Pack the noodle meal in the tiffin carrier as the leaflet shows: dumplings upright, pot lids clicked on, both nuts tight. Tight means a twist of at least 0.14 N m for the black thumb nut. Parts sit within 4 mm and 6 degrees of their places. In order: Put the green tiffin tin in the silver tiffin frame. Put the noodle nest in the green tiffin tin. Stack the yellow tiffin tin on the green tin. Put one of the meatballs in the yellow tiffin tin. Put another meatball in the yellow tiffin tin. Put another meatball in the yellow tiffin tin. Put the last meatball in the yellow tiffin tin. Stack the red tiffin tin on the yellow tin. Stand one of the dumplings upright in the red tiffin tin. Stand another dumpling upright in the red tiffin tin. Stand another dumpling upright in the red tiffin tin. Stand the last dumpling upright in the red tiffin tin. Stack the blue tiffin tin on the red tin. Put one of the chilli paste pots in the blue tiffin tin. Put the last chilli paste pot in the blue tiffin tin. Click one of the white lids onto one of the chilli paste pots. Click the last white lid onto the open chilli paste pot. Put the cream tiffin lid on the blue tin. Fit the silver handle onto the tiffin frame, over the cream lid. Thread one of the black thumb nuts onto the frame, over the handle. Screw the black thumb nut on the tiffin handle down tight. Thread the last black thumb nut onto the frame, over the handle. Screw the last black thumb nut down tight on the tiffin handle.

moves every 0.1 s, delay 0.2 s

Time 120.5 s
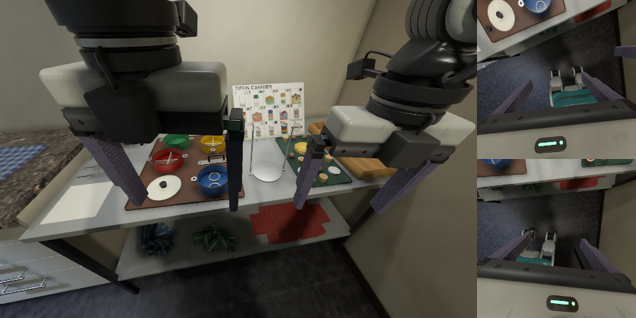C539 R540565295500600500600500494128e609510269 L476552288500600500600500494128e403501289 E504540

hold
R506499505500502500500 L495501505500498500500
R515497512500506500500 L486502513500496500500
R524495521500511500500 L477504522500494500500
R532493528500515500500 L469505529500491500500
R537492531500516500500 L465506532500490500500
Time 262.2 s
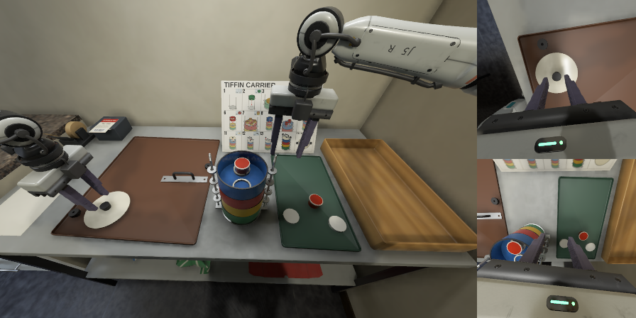C545 R531581334500600500598500482060e593520292 L387613317501600500506500600042e360534247 E500545

R533536486
R533536486
R532535486
R527528488
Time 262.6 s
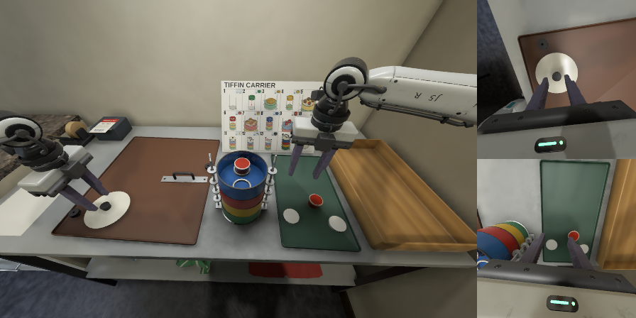C545 R546597327500600500599500483060e607528284 L387613317501600500506500600042e360534247 E500545

R520521491500499499500
R513514494
R508509497500500500500
R505505499
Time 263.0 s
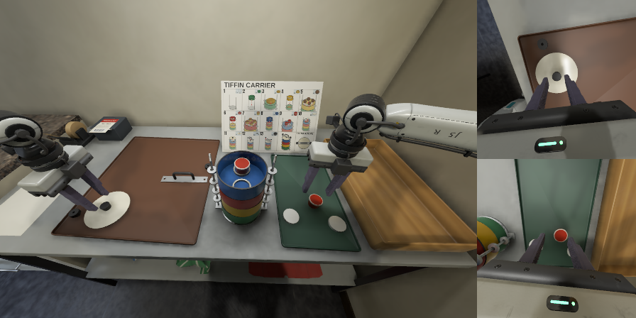C545 R558610322500600500599500484060e616534276 L387613317501600500505500600042e360534248 E500545

R502502499
hold
R500500500
hold
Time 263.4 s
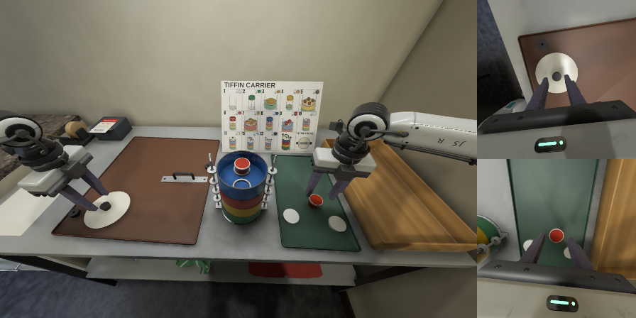C545 R560613321500600500599500484060e617535274 L387613317501600500505500600042e360534247 E500545

hold
R500510500e499501501
R500520500e499504502
R500522500e499507502
R500519500e499507502
R500512500e498503501
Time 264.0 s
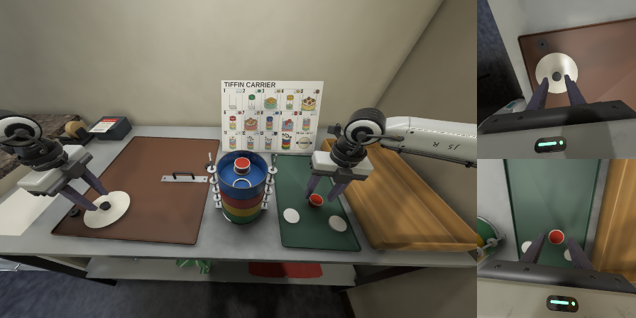C545 R560617321500600500599500484060e617536274 L387613317501600500506500600042e360534247 E500545

hold
hold
R500499500 L500499500
R500500500500500500481
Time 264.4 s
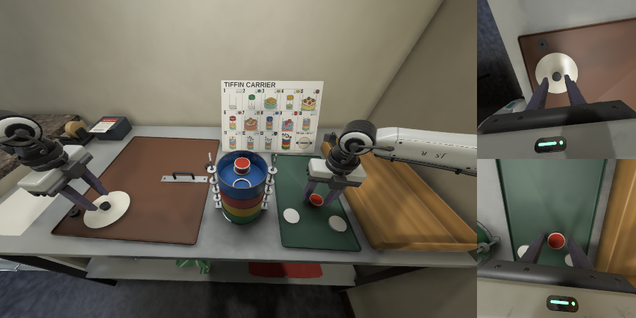C545 R560622321500600500599500484060e617537275 L387613317501600500506500600042e360534247 E500545

hold
hold
hold
hold
hold
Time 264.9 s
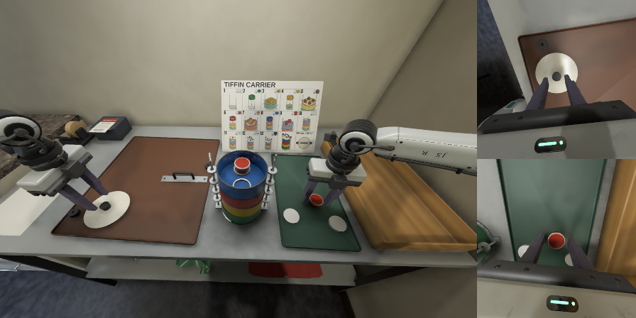C545 R560622321500600500599500484053e617537275 L387613317501600500505500600042e360534247 E500545

R499498499
R496488498500500500497
R492477496
R482469491
